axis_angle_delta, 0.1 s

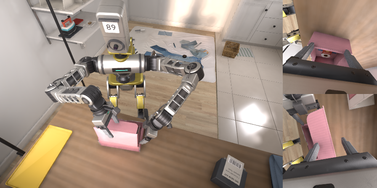R 503 -24 225, 19 29 -94, 96 -24 12, 73. L 466 119 82, -9 -43 -90, 98 -21 0, 100. Base. Camera 834 91 850, -65 3 -76, 5 100 0

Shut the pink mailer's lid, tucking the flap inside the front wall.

right position: -1.5 0.5 -2.0; rotation: -0.90 -0.39 -0.20 3.8; gripper: 6.8
left position: 0.1 0.1 -1.6; rotation: 0.93 -0.37 0.04 1.3; gripper: 10.0
base: 0.0 0.0 0.0
